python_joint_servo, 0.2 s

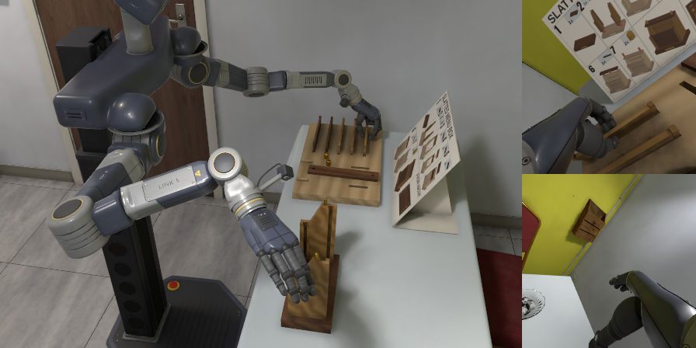R joints 89 91 -73 105 40 -79 65, 474 -539 376, 27 -32 -91, 58 -69 42, 96, tips 15 -12 123, 21 106 124, 4 106 125, -13 107 122, -28 104 102. L joints 49 64 -57 31 70 -51 -35, 635 507 61, 0 0 -100, -100 5 0, 13, tips 15 -32 124, 24 -60 125, 6 -60 125, -10 -41 66, -21 -39 60. Torso joints 556. Base. Camera 547 -1198 1084, -15 80 -58, 99 16 -3
right.servo_j([1.547, 1.595, -1.275, 1.838, 0.693, -1.378, 1.135])
right.gripper.move(0.096)
right.move_thumb(0.015, -0.012, 0.123)
right.move_index(0.021, 0.106, 0.124)
right.move_middle(0.004, 0.106, 0.125)
right.move_ring(-0.013, 0.107, 0.122)
right.move_little(-0.028, 0.104, 0.102)
left.servo_j([0.857, 1.118, -0.995, 0.535, 1.216, -0.882, -0.610])
left.gripper.move(0.013)
left.move_thumb(0.015, -0.032, 0.124)
left.move_index(0.024, -0.060, 0.125)
left.move_middle(0.006, -0.060, 0.125)
left.move_ring(-0.010, -0.041, 0.066)
left.move_little(-0.021, -0.039, 0.060)
torso.move(0.556)
base.move(0.000, 0.000, 0.000)

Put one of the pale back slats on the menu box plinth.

right.servo_j([1.548, 1.595, -1.275, 1.839, 0.693, -1.378, 1.135])
left.servo_j([0.850, 1.113, -0.989, 0.520, 1.218, -0.869, -0.622])
left.gripper.move(0.005)
left.move_thumb(0.015, -0.036, 0.124)
left.move_index(0.024, -0.055, 0.125)
left.move_middle(0.006, -0.055, 0.125)
